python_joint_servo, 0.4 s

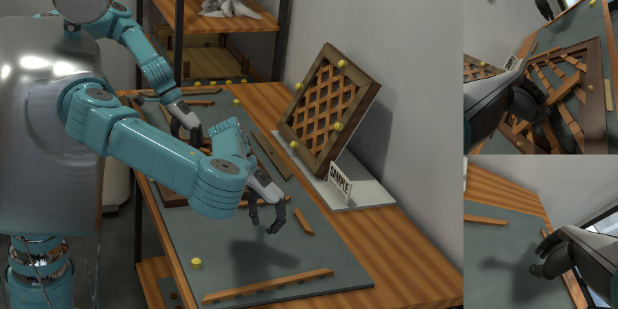R joints 88 61 -91 129 45 -103 121, 460 -318 83, 0 0 -100, 59 -81 0, 26, tips 15 27 124, 22 67 125, 4 67 125. L joints 93 49 -103 132 46 -51 47, 416 92 62, 0 0 -100, -64 77 0, 11, tips 15 -33 124, 21 -59 125, 4 -59 125. Torso joints 220. Base. Camera -177 -1454 965, 38 79 -48, 92 -39 8
right.servo_j([1.535, 1.066, -1.596, 2.251, 0.782, -1.805, 2.107])
right.gripper.move(0.026)
right.move_thumb(0.015, 0.027, 0.124)
right.move_index(0.022, 0.067, 0.125)
right.move_middle(0.004, 0.067, 0.125)
left.servo_j([1.630, 0.856, -1.806, 2.296, 0.801, -0.882, 0.812])
left.gripper.move(0.011)
left.move_thumb(0.015, -0.033, 0.124)
left.move_index(0.021, -0.059, 0.125)
left.move_middle(0.004, -0.059, 0.125)
torso.move(0.220)
base.move(0.000, 0.000, 0.000)

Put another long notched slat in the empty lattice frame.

right.servo_j([1.508, 1.270, -1.566, 2.151, 0.896, -1.855, 2.321])
right.gripper.move(0.025)
right.move_index(0.022, 0.068, 0.125)
right.move_middle(0.004, 0.066, 0.125)
left.servo_j([1.608, 0.858, -1.811, 2.286, 0.775, -0.866, 0.813])
left.gripper.move(0.000)
left.move_thumb(0.016, -0.047, 0.120)
left.move_index(0.020, -0.050, 0.123)
left.move_middle(0.004, -0.054, 0.123)
